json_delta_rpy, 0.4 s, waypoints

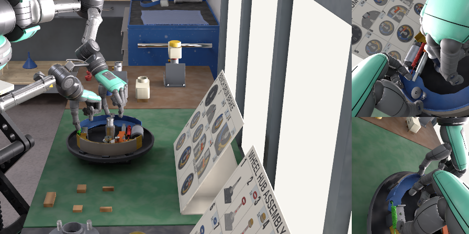R 399 77 112, -1 8 -100, 1 100 8, 34, tips 15 13 125, 15 81 126, 6 43 74, -10 40 66, -22 39 60. L 440 182 113, 11 -2 -99, -97 20 -11, 28, tips 15 -17 124, 15 -77 125, 6 -44 74, -10 -40 66, -21 -39 60. Base. Camera 1339 -1214 800, -40 83 -39, 90 44 2

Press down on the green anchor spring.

{"right": {"position": {"x": 2.4, "y": 6.8, "z": -8.1}, "rotation": {"roll": 1.7, "pitch": -0.5, "yaw": -8.8}, "thumb": {"thumb_x": 0.1, "thumb_y": -0.2, "thumb_z": 0.0}, "index": {"index_x": 0.0, "index_y": 0.1, "index_z": 0.0}, "middle": {"middle_x": 0.0, "middle_y": 0.0, "middle_z": 0.1}, "ring": {"ring_x": -0.1, "ring_y": -0.3, "ring_z": -0.4}, "little": {"little_x": 0.7, "little_y": -0.2, "little_z": -0.5}}, "left": {"position": {"x": -1.9, "y": 2.6, "z": -21.5}, "rotation": {"roll": -0.1, "pitch": -0.6, "yaw": 0.5}, "thumb": {"thumb_x": 0.7, "thumb_y": 0.6, "thumb_z": 0.3}, "middle": {"middle_x": -0.1, "middle_y": 0.8, "middle_z": -1.3}, "ring": {"ring_x": -0.1, "ring_y": -0.9, "ring_z": -1.2}, "little": {"little_x": -0.4, "little_y": 0.2, "little_z": 0.1}}, "base": {"forward": 0.1, "left": 0.1, "turn_left": 0.0}}
